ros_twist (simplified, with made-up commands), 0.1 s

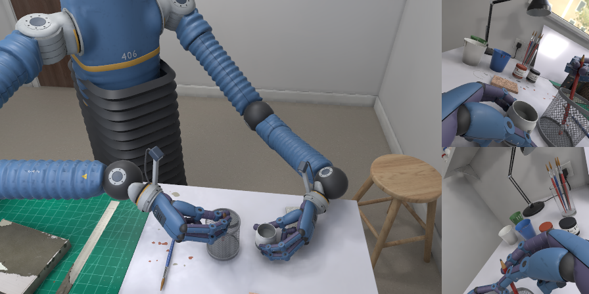R 865 -155 148, 41 86 -29, 87 -46 -15, 3, tips 15 30 144, 24 48 142, 7 48 142, -9 36 57. L 884 -50 23, -47 -80 -37, -86 50 0, 53, tips 15 -8 144, 24 -74 142, 6 -77 142, -10 -36 58. Camera 1272 -468 735, -63 48 -61, 61 79 -1

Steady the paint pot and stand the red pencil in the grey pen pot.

right_twist: {linear: {x: 0.001, y: 0.001, z: -0.025}, angular: {x: 0.00, y: 0.00, z: 0.00}}
right_gripper: {position: 0.000}
right_thumb: {thumb_x: 0.000, thumb_y: 0.000, thumb_z: 0.000}
right_index: {index_x: 0.000, index_y: 0.000, index_z: 0.000}
right_middle: {middle_x: 0.000, middle_y: 0.000, middle_z: 0.000}
right_ring: {ring_x: 0.000, ring_y: 0.000, ring_z: 0.000}
left_twist: {linear: {x: 0.000, y: 0.000, z: 0.000}, angular: {x: 0.00, y: 0.00, z: 0.00}}
left_gripper: {position: 0.038}
left_thumb: {thumb_x: 0.000, thumb_y: 0.000, thumb_z: 0.000}
left_index: {index_x: 0.000, index_y: 0.000, index_z: 0.000}
left_middle: {middle_x: 0.000, middle_y: 0.000, middle_z: 0.000}
left_ring: {ring_x: 0.000, ring_y: 0.000, ring_z: 0.000}
